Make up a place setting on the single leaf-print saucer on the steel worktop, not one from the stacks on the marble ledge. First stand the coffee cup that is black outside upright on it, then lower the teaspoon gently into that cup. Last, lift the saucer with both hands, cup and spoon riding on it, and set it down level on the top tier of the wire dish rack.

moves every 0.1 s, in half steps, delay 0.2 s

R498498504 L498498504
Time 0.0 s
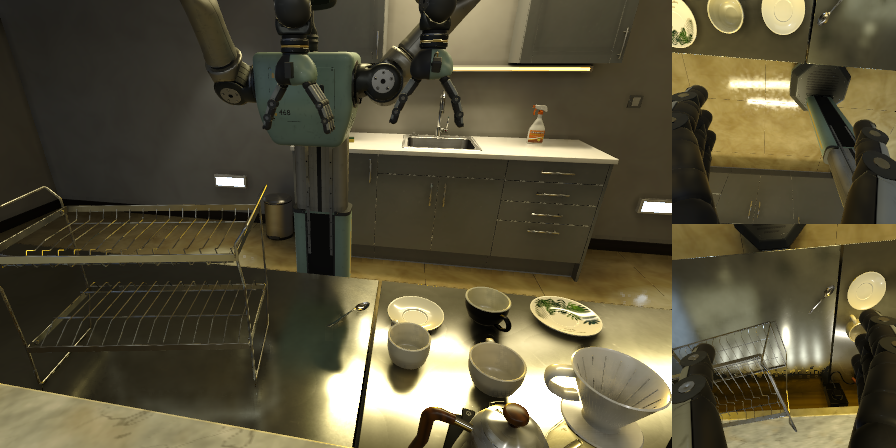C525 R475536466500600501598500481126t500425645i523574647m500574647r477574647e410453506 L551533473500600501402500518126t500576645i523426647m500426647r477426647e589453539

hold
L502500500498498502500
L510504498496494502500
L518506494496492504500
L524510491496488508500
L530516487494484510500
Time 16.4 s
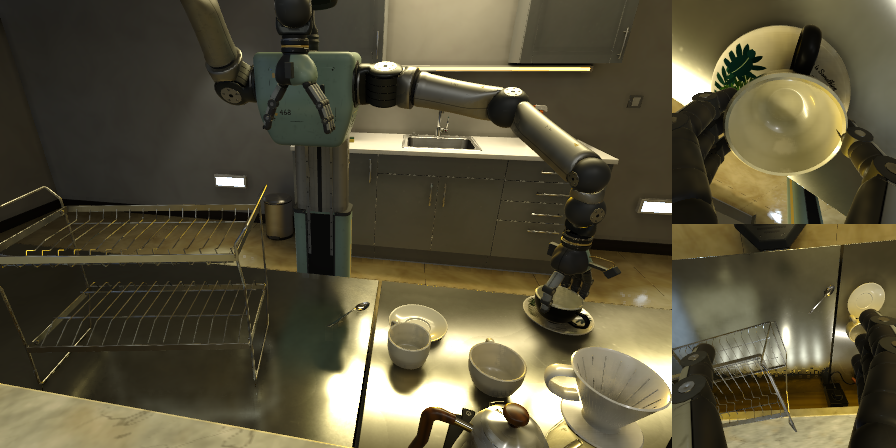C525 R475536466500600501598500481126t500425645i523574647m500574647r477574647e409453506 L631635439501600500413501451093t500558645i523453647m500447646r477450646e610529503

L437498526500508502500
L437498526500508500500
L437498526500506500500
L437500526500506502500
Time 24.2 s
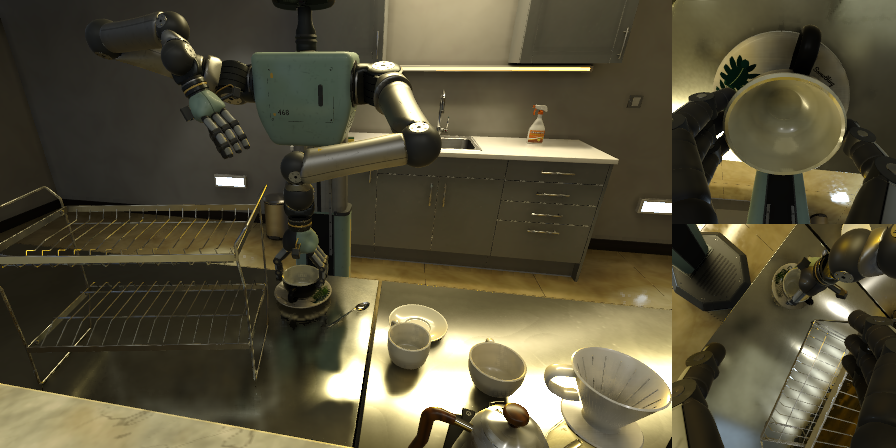C525 R429560479546588492542470414111t500435645i523564646m500564646r477564646e337496534 L475635462500600500401500512100t500561644i523450646m500443646r477446646e545546460

R506598492511526476500i500500501m500500501r500500501 L504494502t500507500i500491500m500492500r500491500
R508600492511524474500 L502476502i500492500m500495500r500494500e500476492
R508602490511526474500 L502454500t500496500i500500501m500504500r500503500e496448484
R506600490511526474500 L508436494500506500500t500498500i500499500m500502500r500501500e502426482
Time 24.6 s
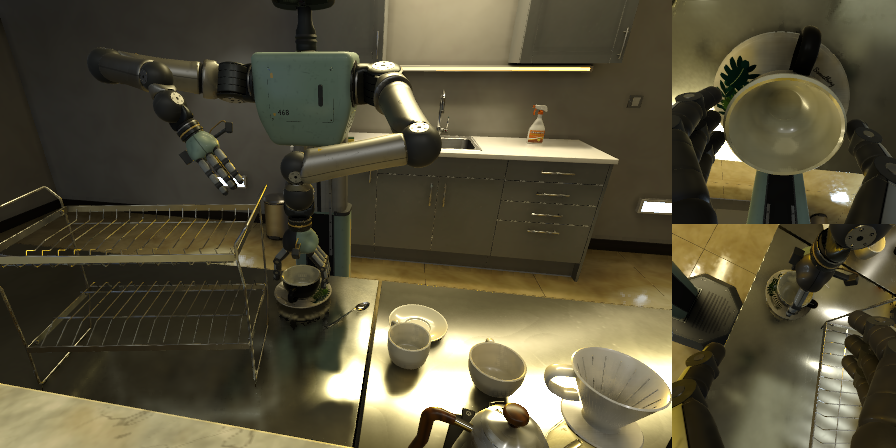C525 R429582477561579489518473405112t500435645i523564646m500564646r477564646e333511538 L475634462500600500401500512120t500569644i523436646m500432646r477433646e545544459

R506598492509526474500 L516432484500516500500t500503500i500497500m500498500r500497500e512416486
R506590492507524476500 L531452467500532500500t500507501i500492500m500495501r500494501e520418492
R508574492508518480500 L545482453500544498500t500505501m500495500r500495500e524428497
R508554494506514486500 L551498443500550498500t500504500m500496500r500496500e526452503
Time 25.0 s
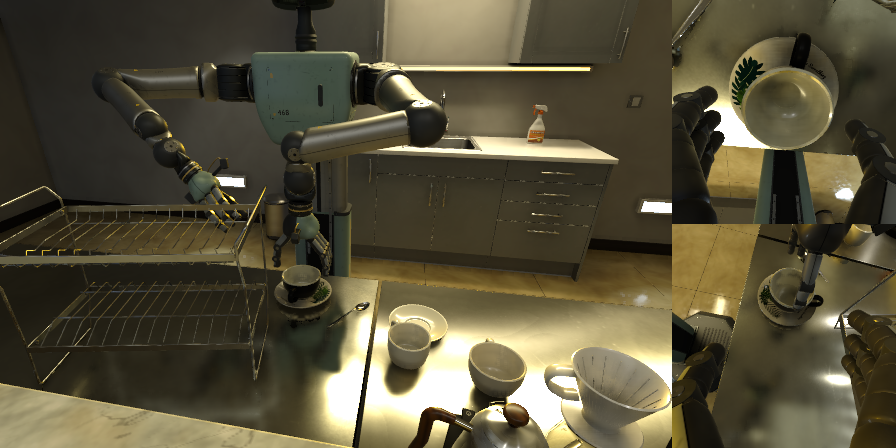C525 R430604476572567483495481402111t500435645i523564647m500564647r477564647e333523539 L477621459499600499402500520120t500570644i523432646m500432646r477431646e548527456

R506534496502510490500 L551502441500552500500m500497500
R504516500 L549504443498552500500t500502500
L549504445498552498500
R502498502500500500500 L545504453498546498500
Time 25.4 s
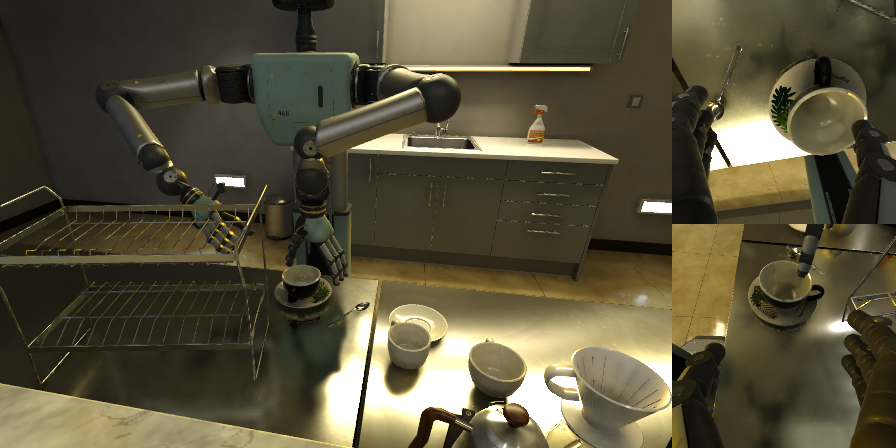C525 R431615474576561478484485402111t500435645i523564647m500564647r477564647e333528538 L487621446500600500416500555126t500575645i523426646m500426647r477426646e554520457

L535502459498538500500
L527502471498526500500
L518500482500516500500
L508500494500508500500
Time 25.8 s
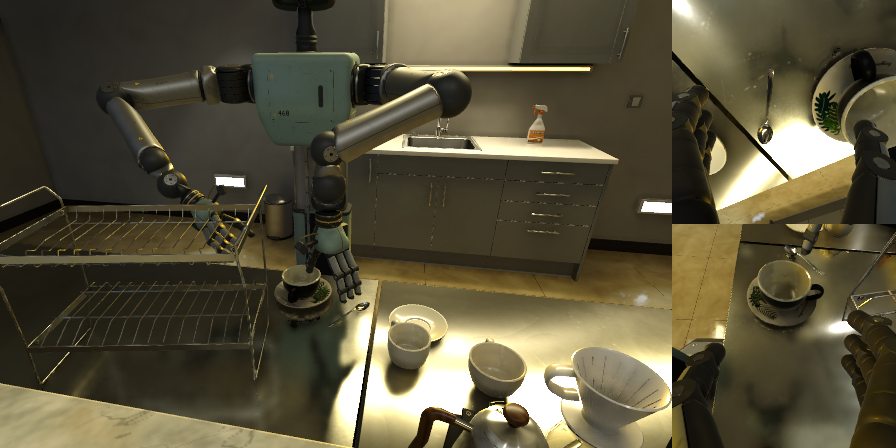C525 R431615474577561478484485402111t500435645i523564647m500564647r477564647e333528538 L496622436501600499438501578126t500576645i523426647m500426647r477426646e558518459

hold
hold
hold
L502498502
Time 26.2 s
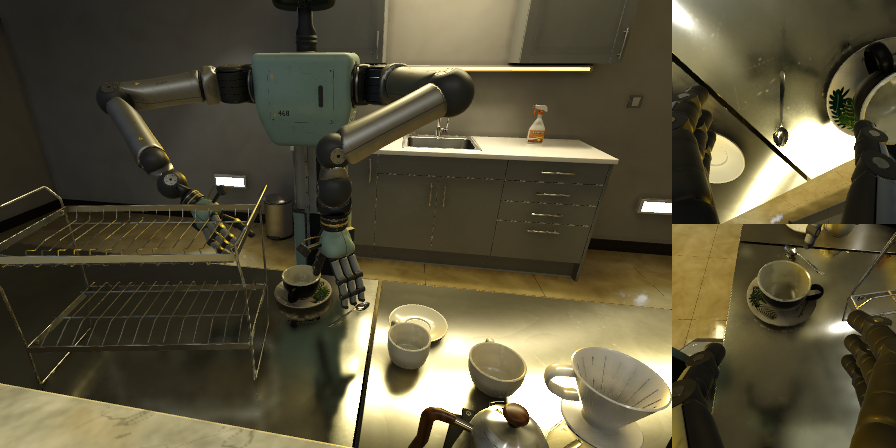C525 R431615474577561478484485402111t500435645i523564647m500564647r477564647e333528538 L497622434501600499442501581126t500576645i523426647m500426647r477426646e558518459

R502498502
R504496504 L504498502
hold
L504498502
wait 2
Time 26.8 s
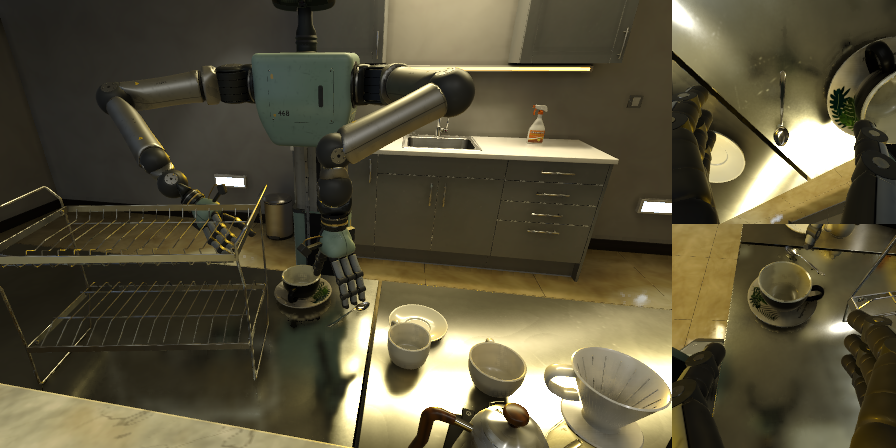C525 R431615474576561478484485402111t500435645i523564647m500564647r477564647e333528538 L498622434501600499442501581126t500576645i523426647m500426647r477426646e559518459

hold
Li500495498r500495498
Li500485493r500486493
Li500484492r500483491
Li500482489r500478486
Li500487491
Li500488491r500489492
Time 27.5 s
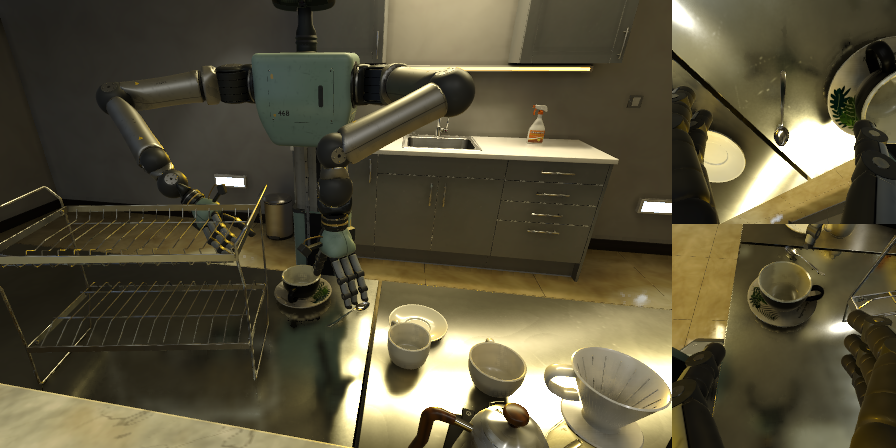C525 R431615474576561478484485402111t500435645i523564647m500564647r477564647e333528538 L498622434501600499442501581126t500576645i523412640m500426647r477412640e559517459

Li500492494r500495496
hold
L502500502t500498500m500502500
L502500502500496498500t500495500m500505500
